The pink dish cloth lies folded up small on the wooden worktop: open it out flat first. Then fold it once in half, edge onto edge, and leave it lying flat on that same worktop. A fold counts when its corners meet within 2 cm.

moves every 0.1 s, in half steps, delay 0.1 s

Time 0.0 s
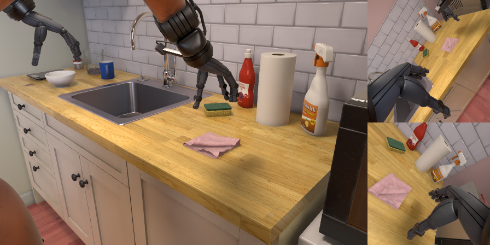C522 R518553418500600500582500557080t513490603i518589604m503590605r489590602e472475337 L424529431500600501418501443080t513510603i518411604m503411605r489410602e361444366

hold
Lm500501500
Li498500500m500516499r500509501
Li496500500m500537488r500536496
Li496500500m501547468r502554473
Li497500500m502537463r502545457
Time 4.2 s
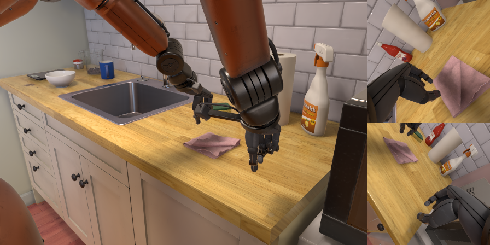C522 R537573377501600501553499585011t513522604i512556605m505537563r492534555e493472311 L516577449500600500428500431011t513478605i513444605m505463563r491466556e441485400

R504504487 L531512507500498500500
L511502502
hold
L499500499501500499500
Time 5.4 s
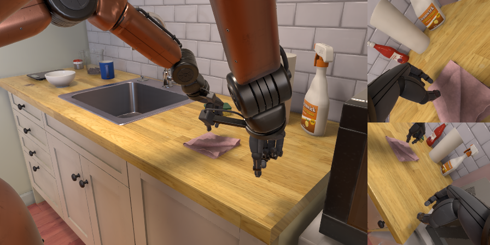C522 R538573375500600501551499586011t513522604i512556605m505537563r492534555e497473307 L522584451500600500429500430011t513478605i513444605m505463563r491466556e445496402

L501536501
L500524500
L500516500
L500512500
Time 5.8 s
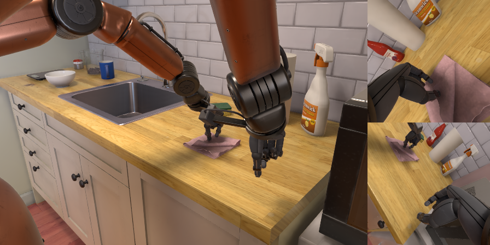C522 R538573375500600501551499586011t513522604i512556605m505537563r492534555e497473307 L522591451499600500429499430011t513478605i513444605m505463563r491466556e447503402

hold
hold
hold
L499504499
L500506500
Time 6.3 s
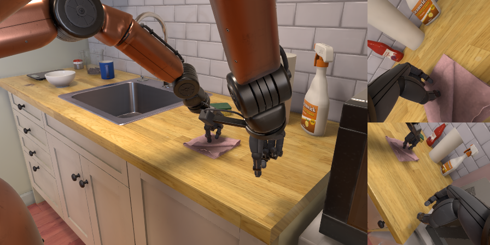C522 R538573375500600501551499586011t513522604i512556605m505537563r492534555e497473307 L522592451500600500429500430011t513477605i513444605m505463563r491466556e447504402

hold
hold
Lt500494499i500504500
Lt500494500
Li500504500
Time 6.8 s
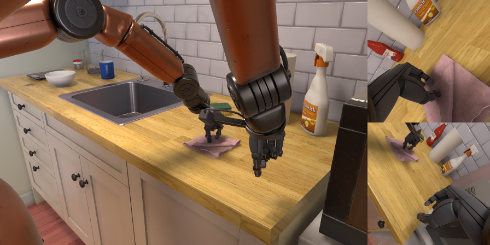C522 R538573375500600501551499586011t513522604i512556605m505537563r492534555e497473307 L522593451500600500429500430011t513477605i513445605m505463563r491466556e448504402

Lt500496500i500505500
Lt500495500
Lt500494500i501505500
Lt500494500i501506500
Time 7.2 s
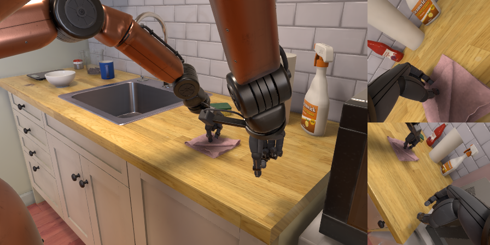C522 R537573374500600501551499586011t513522604i512556605m505537563r492534555e497473307 L523593451500600500429500430003t512473605i513449606m505463563r491466556e448504402

L497504500t501493500i501506500
Lt501492499i501506499
Lt500492499i501507498
Lt500492499i501507498
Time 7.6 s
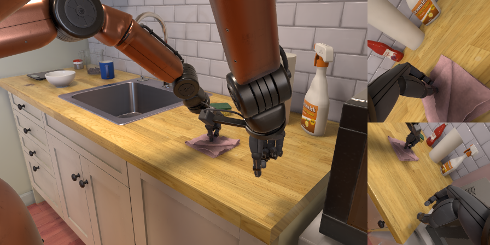C522 R537573374500600501551499586011t513522604i512556605m505537563r492534555e497473307 L522592451500600500429500430000t512468606i514454606m505463563r491466556e447504402

Lt500495498i500503499
Lt501491497i501507498m500500499r500500499
Lt501487496i502512496m500500497r500500497
hold
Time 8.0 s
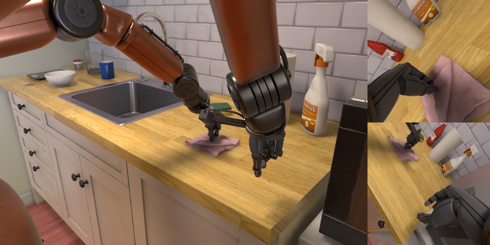C522 R537573374500600501551499586011t513522604i512556605m505537563r492534555e497473307 L522592451500600500429500430000t512467606i514454606m505463563r491466556e447504402

Lm500500497
Lm500500497r500500498
Lt501487496r500500498
Lm500500497r500500498
Lr500500498
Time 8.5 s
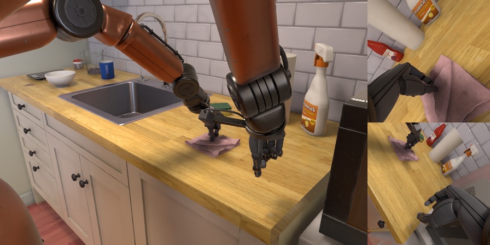C522 R537573374500600501551499586011t513522604i512556605m505537563r492534555e497473307 L522592451500600500429500430000t512466606i514454606m505463558r491466552e447504402

Lm500500497r500500498
Lr500499498
hold
L500502500r500499499
L500496500r500499499
L500486497
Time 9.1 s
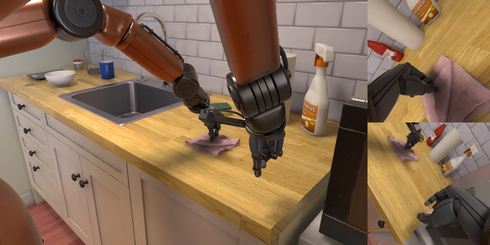C522 R538573375500600501551499586011t513522604i512556605m505537563r492534555e497473307 L522592451500600500429500430000t512466606i514454606m505463554r491465549e447504402

L498474493
L497468492
L498468490m500499500
L498480493
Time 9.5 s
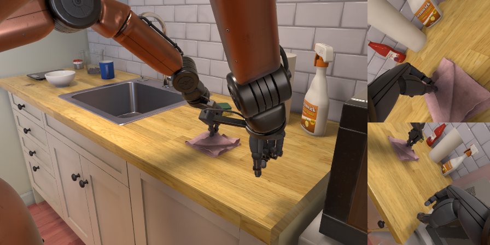C522 R538573375500600501551499586011t513522604i512556605m505537563r492534555e497473307 L522587449500600500429500430000t512466606i514454606m505463554r491464548e447500402

hold
hold
hold
L502510504
L502522507
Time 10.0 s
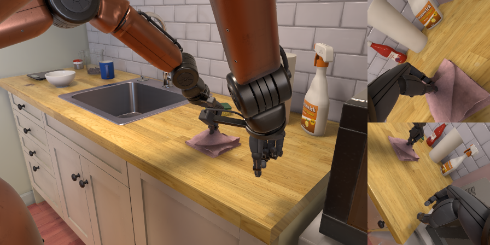C522 R538573375500600501551499586011t513522604i512556605m505537563r492534555e497473307 L522586449500600500429500430000t512466606i514454606m505462554r491464548e446497401

L500530508t501492498i501507498m500501502r500501502
L500528508t500501499i499500499m500501504r500501504
L500518503t500507499i498493500m500500505r500501505
L500508500t500508498i498490500m500500505r500500505
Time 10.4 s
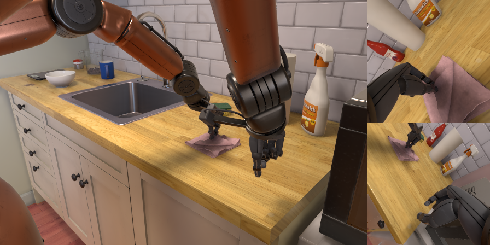C522 R538573375500600501551499586011t513522604i512556605m505537563r492534555e497473307 L522591451499600500429499430000t512467606i514455606m505463556r491465550e447503402

Lt501507498i499488499m500500505r500501504
Lt500504499i499494499
Lt500501500i500499498
Li500502500
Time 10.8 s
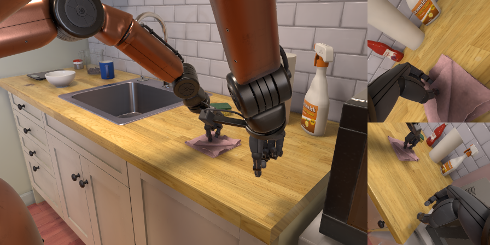C522 R538573375500600501551499586011t513522604i512556605m505537563r492534555e497473307 L522592451500600500429500430007t513474604i513446605m505463562r491466555e448504402

Lt500497500i500504499m500500499
Lt501494498i501507498m500500497r500500498
Lt501494498
Lm500500497r500500497
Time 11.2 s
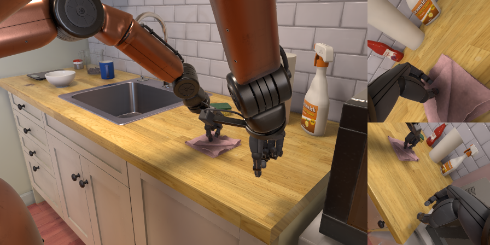C522 R538573375500600501551499586011t513522604i512556605m505537563r492534555e497473307 L522592451500600500429500430001t513470603i513451604m506463561r491466555e448504402

Lm500500497
Lt500499500r500500498
Lm500500497r500500498
L499496501r500500498
L499494501m500500497r500500498
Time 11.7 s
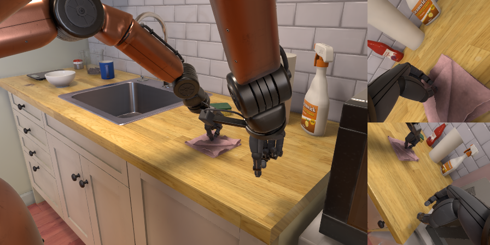C522 R538573375500600501551499586011t513522604i512556605m505537563r492534555e497473307 L522592451500600500429500430000t513467602i514454603m506463557r491466551e448504402

Lr500499498
hold
hold
Lr500499499
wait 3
L499498499
L499492499
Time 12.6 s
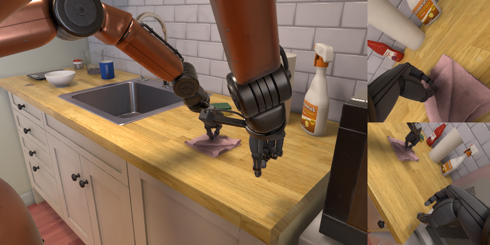C522 R538573375500600501551499586011t513522604i512556605m505537563r492534555e497473307 L522592451500600500429500430000t513467602i514454603m506463555r491465548e447503402

L500486500
L503476494
L504468490
L504464487
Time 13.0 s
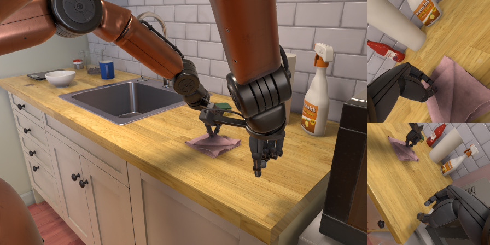C522 R538573375500600501551499586011t513522604i512556605m505537563r492534555e497473307 L522589451500600500429500430000t513467602i514454603m506463555r491465548e447501402

L504464487e496476499
L502478491
L501492499
hold
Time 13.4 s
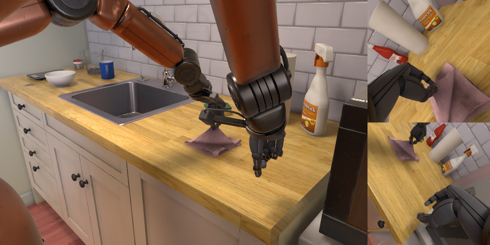C522 R538573375500600501551499586011t513522604i512556605m505537563r492534555e497473307 L523582448500600500429500430000t513467602i514454603m506463555r491465548e446496401

hold
hold
hold
L505482494501500499500
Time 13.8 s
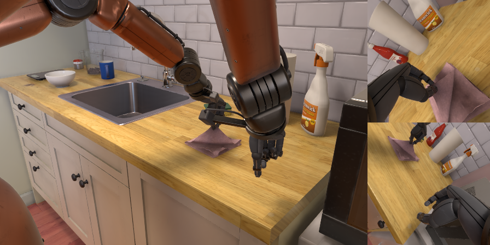C522 R538573375500600501551499586011t513522604i512556605m505537563r492534555e497473307 L523582448500600500429500430000t513467602i514454603m506463555r491465548e446496401

L512462487
L520438478503500497500
L526420475504500496500
L529414472505500494500
